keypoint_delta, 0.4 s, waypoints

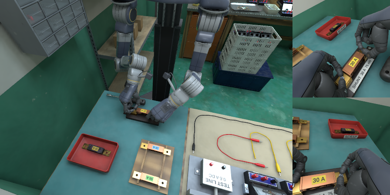R -64 596 415, 25 93 -27, -74 0 -67, 0, tips 18 35 106, 19 56 108, 7 44 64, -10 41 57, -21 40 52. L 31 595 390, -25 93 28, 74 0 67, 0, tips 18 -35 106, 20 -55 108, 7 -44 64, -10 -41 57, -22 -41 52. Base. Camera 633, 0 77 64, 100 0 0

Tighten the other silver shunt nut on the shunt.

R489500476517501561538501539t500497500i500503500m500500501r500500501l500500501 L514501525462501462483501441t500503500i499496500m500500502r501500501l500500500
